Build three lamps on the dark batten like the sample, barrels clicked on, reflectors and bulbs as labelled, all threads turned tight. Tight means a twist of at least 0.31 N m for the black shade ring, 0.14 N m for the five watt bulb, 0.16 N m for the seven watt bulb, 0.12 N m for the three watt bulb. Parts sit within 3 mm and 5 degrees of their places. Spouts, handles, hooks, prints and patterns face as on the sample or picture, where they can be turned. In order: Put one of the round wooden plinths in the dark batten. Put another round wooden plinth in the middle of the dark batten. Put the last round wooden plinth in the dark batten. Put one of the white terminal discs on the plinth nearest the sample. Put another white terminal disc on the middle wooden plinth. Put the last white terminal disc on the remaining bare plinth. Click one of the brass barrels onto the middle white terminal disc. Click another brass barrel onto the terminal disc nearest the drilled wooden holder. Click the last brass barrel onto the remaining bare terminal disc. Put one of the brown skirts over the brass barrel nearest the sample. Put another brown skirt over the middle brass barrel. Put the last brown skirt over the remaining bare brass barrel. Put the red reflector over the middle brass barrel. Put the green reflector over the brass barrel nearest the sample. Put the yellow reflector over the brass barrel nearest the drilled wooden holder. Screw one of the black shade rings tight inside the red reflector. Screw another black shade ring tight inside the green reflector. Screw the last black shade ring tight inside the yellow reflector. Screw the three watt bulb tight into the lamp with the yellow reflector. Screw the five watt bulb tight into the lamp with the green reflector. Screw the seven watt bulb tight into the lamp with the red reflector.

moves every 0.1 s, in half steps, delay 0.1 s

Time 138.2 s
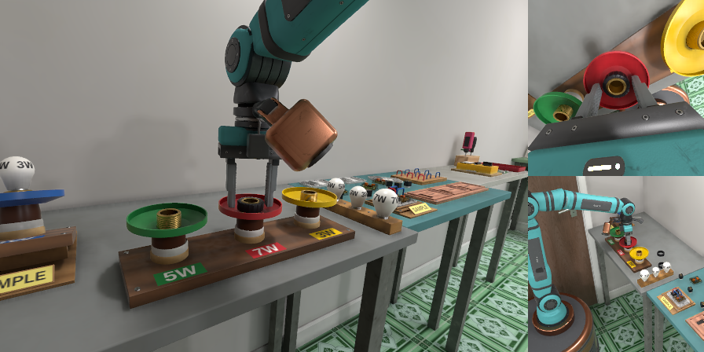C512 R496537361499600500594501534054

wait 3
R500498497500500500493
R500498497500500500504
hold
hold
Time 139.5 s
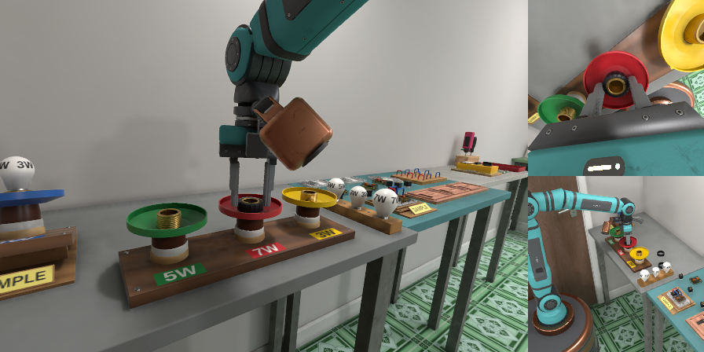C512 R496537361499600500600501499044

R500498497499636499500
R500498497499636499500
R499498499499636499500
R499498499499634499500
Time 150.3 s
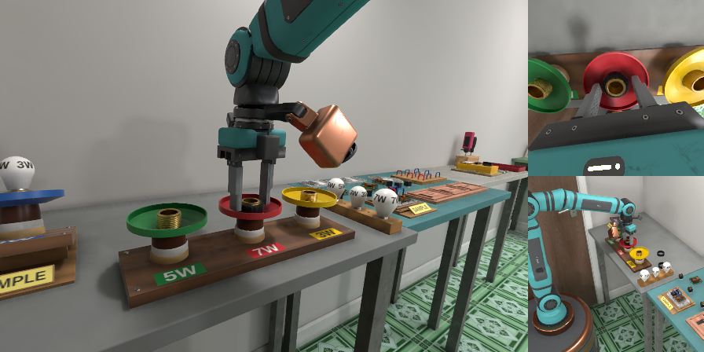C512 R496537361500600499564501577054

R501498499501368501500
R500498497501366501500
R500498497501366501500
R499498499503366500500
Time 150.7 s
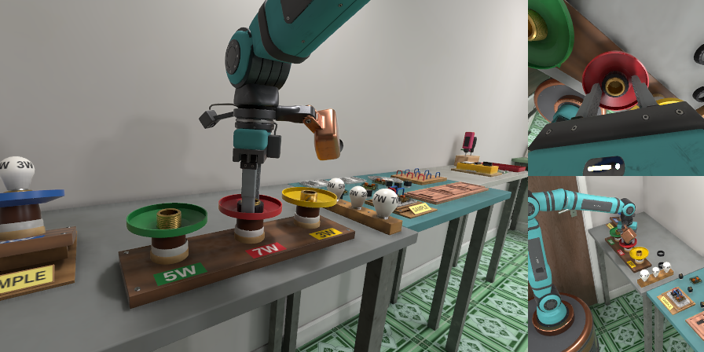C512 R496537361500600499489501599054

R500498500503366500500
R501498499501366501500
R501496499500368500500
R501496499500368500500
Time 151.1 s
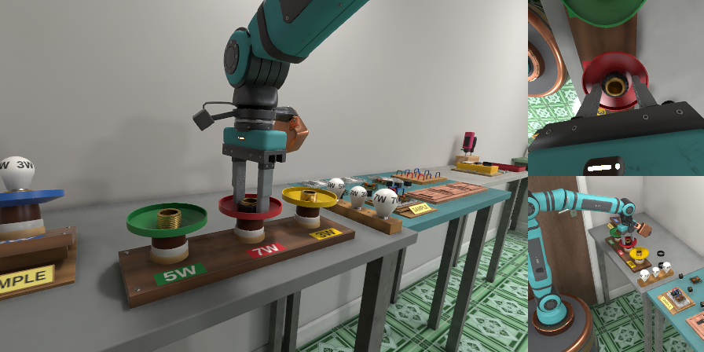C512 R496537361500600500420500560054

R499498499501368501500
R500498497501366501500
R500498497501366501500
R501498499501366501500
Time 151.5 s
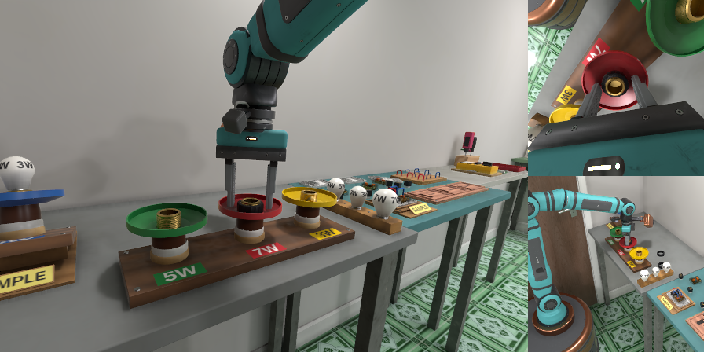C512 R496537361500600500402500483054

R501498499499368501500
R501498499499368501500
R501496499500368500500
R501498499500366500500
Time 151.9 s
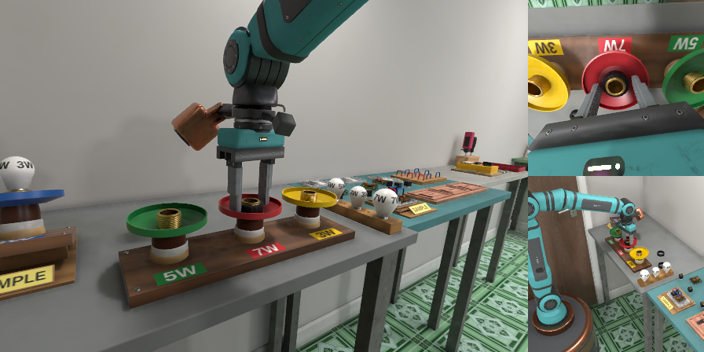C512 R496537361500600500445500416054

R501498499500366500500
R501498499499366501500
R501498499499368501500
R500498497500368500500
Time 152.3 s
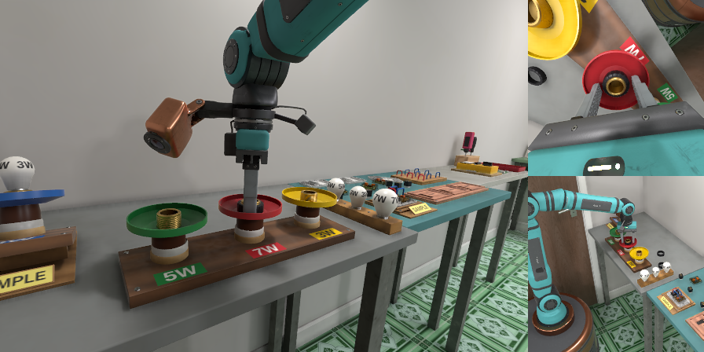C512 R496537361500600500514500401054

R500498497500368500500
R500498497500366500500
R501496499500366500500
R501498499500366500500
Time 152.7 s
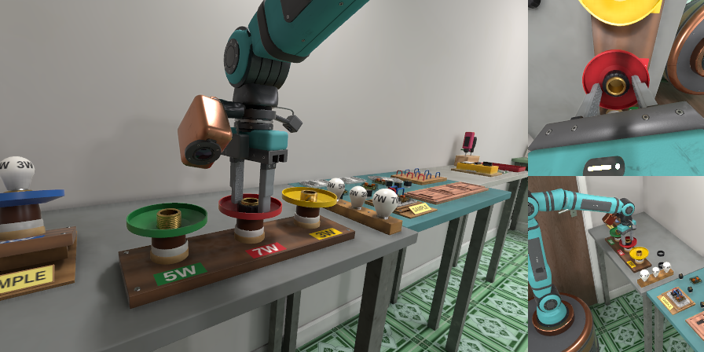C512 R496537361499600500587500450054

R501498499500368500500
R501498499500382500500
R500498500501414499500
R500498500501450499482
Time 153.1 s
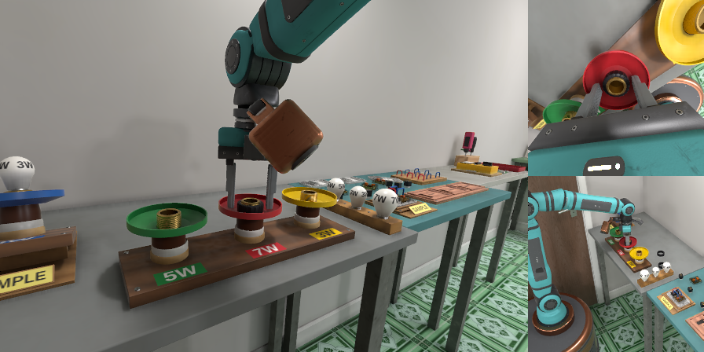C512 R496537361499600500597501525054

R500498500501478499500
hold
hold
hold
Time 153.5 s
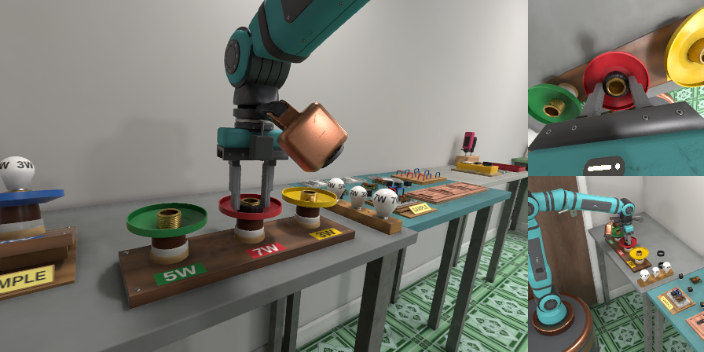C512 R496537361500600500592500540044

hold
R500498497500546500500
R500498497500592500500
R500498497500628500500
R499498499500634500500
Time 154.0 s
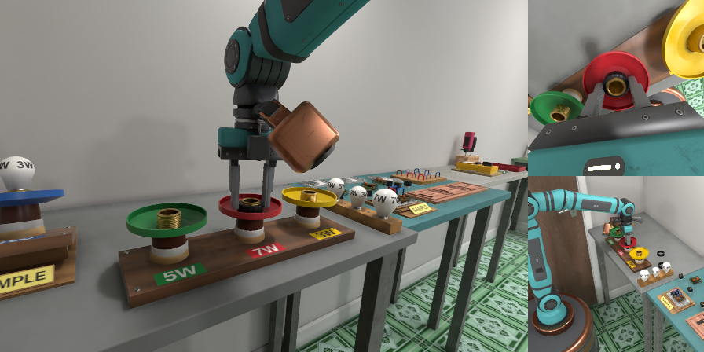C512 R496537361500600500600500509044

R499498499500634500500
R499498499500634500500
R499498499499636501500
R499498499499636501500
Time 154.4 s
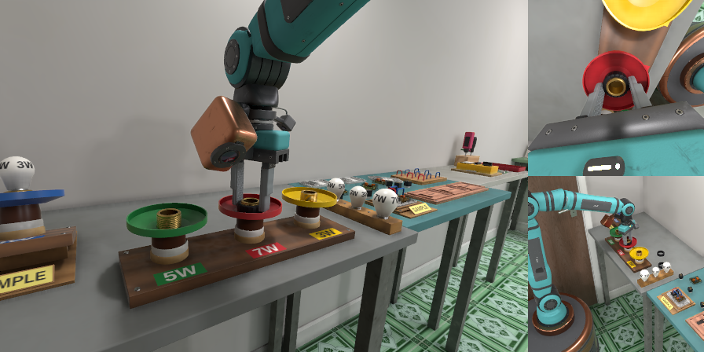C512 R496537361500600500575500434044

R499498499499636501500
R499498499499634501500
R499498499499634501500
R499498499499634501500
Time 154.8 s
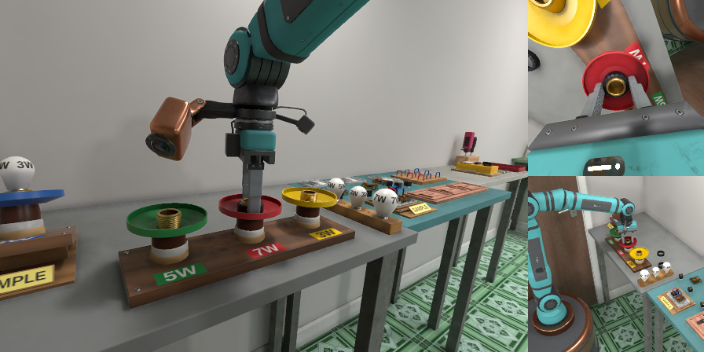C512 R496538361500600500503500400044

R499498499499636501500
R499498499500636500500
R499498499500636500500
R499498499501634501500
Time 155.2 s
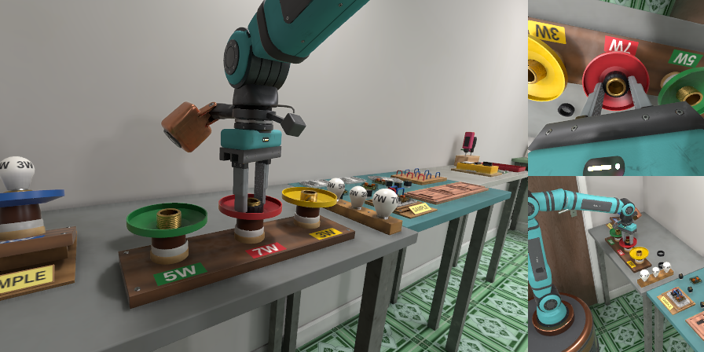C512 R496538361500600500429500429044

R499498499501634501500
R499498499501636501500
R499498499500636500500
R499498499500636500500
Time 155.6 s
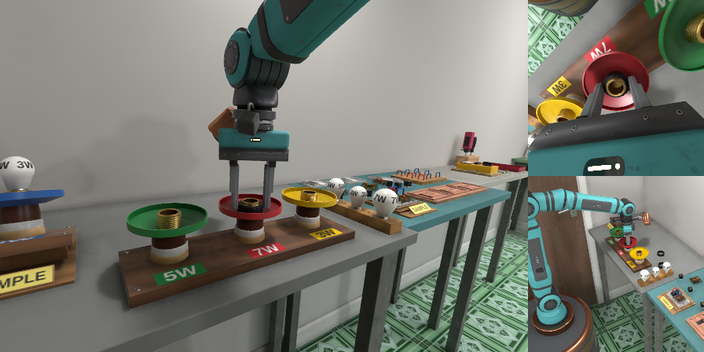C512 R496538361500600500400500503044

R500498500500634500500
R500496500500634500500
R500496500500634500500
R499496499500636500500
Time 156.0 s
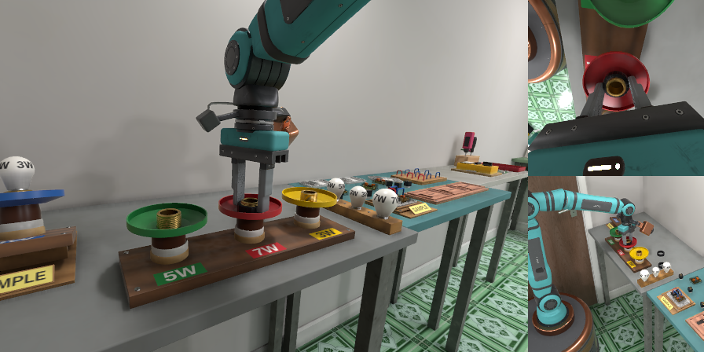C512 R496538361500600500434500575044

R499496499500636500500
R499496499500636500500
R499496499500634500500
R499496499500634500500
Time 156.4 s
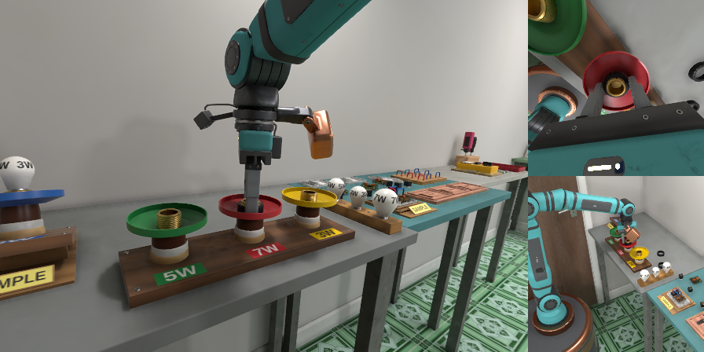C512 R496538361500600500509500600044

R499496499500620500500
R500496497500588500500
R500496497500552500510
R500496497500524500500
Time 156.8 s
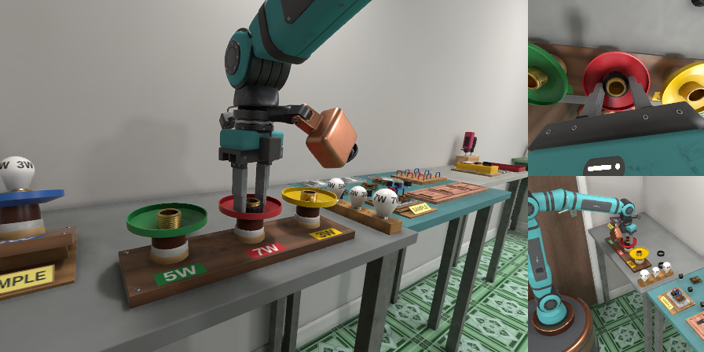C512 R496538361500600500568500573044

hold
R500498500
hold
hold
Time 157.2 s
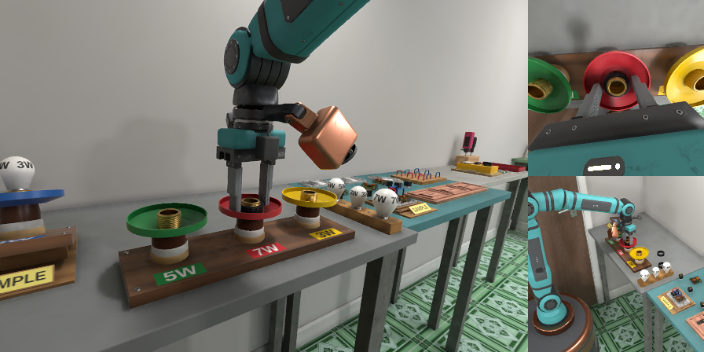C512 R496538361500600500573500568054

R501498499
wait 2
R501498499500456500500
R501498499500410500500
R501498499500374500500
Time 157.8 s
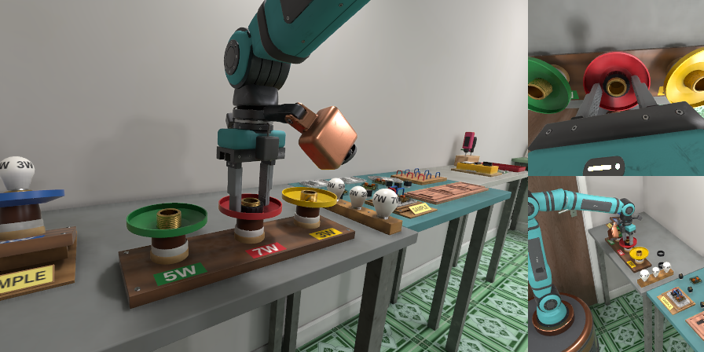C512 R496538361500600500564500577054

R501498499500368500500
R501498499500366500500
R501498499501366501500
R501498499501366501500
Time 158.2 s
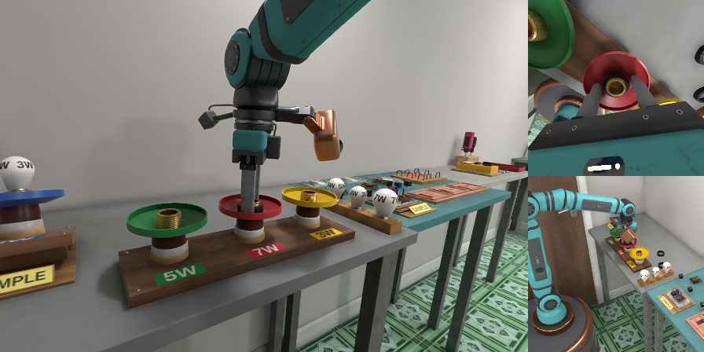C512 R496538361500600499499501600054

R501496499503366500500
R500496500503368500500
R500498500501368501500
R501498499501368501500
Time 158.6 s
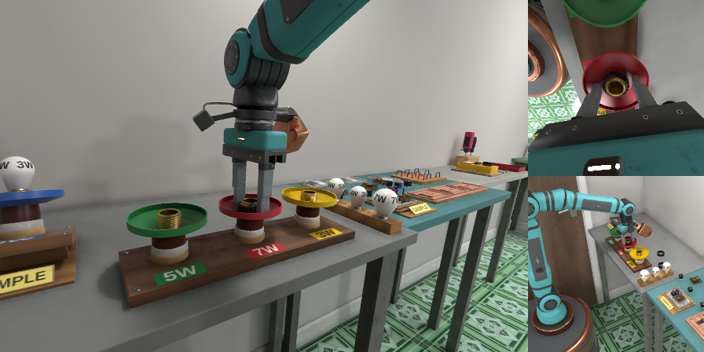C512 R496538361500600500420500560054

R501498499500366500500
R500496497501366501500
R500498497500366500500
R501498499501368501500
